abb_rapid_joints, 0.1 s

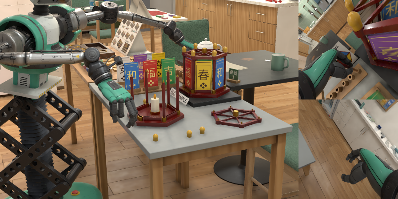R joints -20 92 27 110 59 -64 60, 512 -461 914, 1 -1 -100, 87 -50 2, 50, tips 15 14 124, 24 79 125, 6 80 125, -10 40 66, -22 39 59. L joints 113 61 -118 72 81 -43 35, 651 460 871, 1 0 -100, -96 -27 0, 3, tips 16 -37 125, 24 -53 125, 6 -57 126, -10 -41 59, -22 -41 53. Torso joints 204. Base. Camera 830 -1666 1398, -18 93 -32, 98 18 -3
T_ROB_R: MoveAbsJ [-20.1,92.4,27.0,110.3,58.6,-64.3,59.6], vmax, fine, tool0;
T_ROB_R: g_MoveTo 50.3;
T_ROB_R: Set_thumb [14.8,14.2,124.0];
T_ROB_R: Set_index [23.8,79.3,125.2];
T_ROB_R: Set_middle [5.8,79.6,125.3];
T_ROB_R: Set_ring [-9.9,40.4,65.8];
T_ROB_R: Set_little [-21.6,38.8,59.5];
T_ROB_L: MoveAbsJ [112.8,60.7,-118.5,71.8,80.9,-42.7,35.0], vmax, fine, tool0;
T_ROB_L: g_MoveTo 2.9;
T_ROB_L: Set_thumb [15.9,-36.7,124.6];
T_ROB_L: Set_index [23.7,-52.7,125.1];
T_ROB_L: Set_middle [6.1,-56.5,126.1];
T_ROB_L: Set_ring [-10.0,-41.0,59.0];
T_ROB_L: Set_little [-21.7,-40.5,53.4];
Set_torso [203.8];
Set_base [0.0,0.0,0.0];

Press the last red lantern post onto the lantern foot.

T_ROB_R: MoveAbsJ [-20.0,92.3,27.0,110.3,58.5,-64.3,59.6], vmax, fine, tool0;
T_ROB_R: g_MoveTo 50.9;
T_ROB_R: Set_thumb [14.9,13.2,123.9];
T_ROB_R: Set_index [23.7,79.0,125.0];
T_ROB_R: Set_middle [5.7,80.4,125.1];
T_ROB_R: Set_ring [-9.9,40.3,65.7];
T_ROB_R: Set_little [-21.3,38.7,59.5];
T_ROB_L: MoveAbsJ [115.4,61.6,-116.7,72.5,81.6,-46.6,33.3], vmax, fine, tool0;
T_ROB_L: g_MoveTo 0.0;
T_ROB_L: Set_thumb [14.9,-44.3,122.6];
T_ROB_L: Set_index [22.9,-51.0,123.8];
T_ROB_L: Set_middle [6.1,-50.5,124.0];
T_ROB_L: Set_ring [-10.1,-41.6,58.4];
T_ROB_L: Set_little [-21.6,-41.0,52.6];
Set_base [-0.1,0.0,0.0];
